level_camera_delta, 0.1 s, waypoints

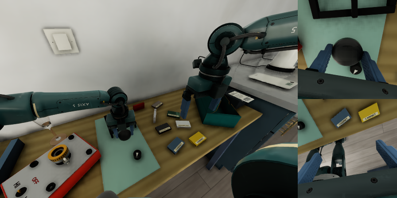R 169 232 269, 0 100 0, 94 0 33, 110. L -115 415 313, 0 100 0, 97 0 24, 58. Base. Camera 492, 0 57 82, 100 0 0

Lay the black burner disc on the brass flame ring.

R500500500 L427445467499500500490 B501500500
